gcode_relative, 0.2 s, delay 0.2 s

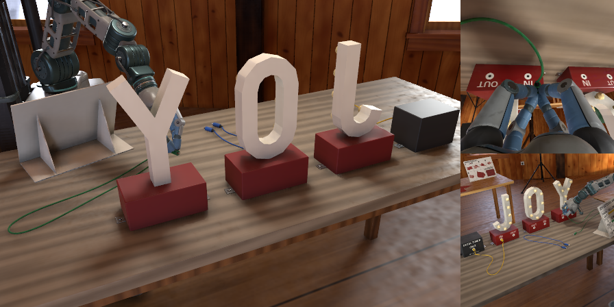R 412 -611 111, 31 -61 -73, 82 -22 53, 3, tips 0 -13 155, 16 0 156, 0 9 157, -7 0 156. Base. Camera 412 -1600 599, 13 87 -47, 99 -17 -3

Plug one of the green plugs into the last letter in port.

G91 G1 X-1.5 Y0.3 Z0.5 A-0.5 B0.2 C-0.9 S0.0
